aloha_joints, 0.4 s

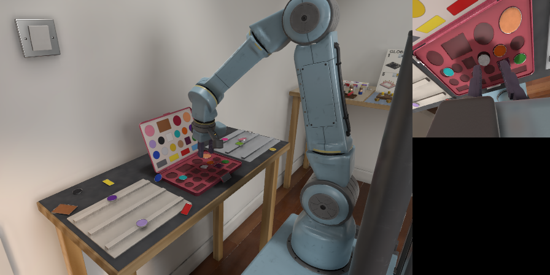R joints -4 8 2 125 -19 45 11, 442 28 61, 14 -5 -99, -21 -98 2, 31. Torso joints 321. Camera -72 631 441, 59 -71 -38, -77 -63 -1
[-0.072, 0.144, 0.038, 2.187, -0.324, 0.789, 0.198, 0.43, 0.321]

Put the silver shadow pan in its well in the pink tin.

[-0.109, 0.174, 0.024, 2.202, -0.326, 0.727, 0.390, 0.43, 0.321]
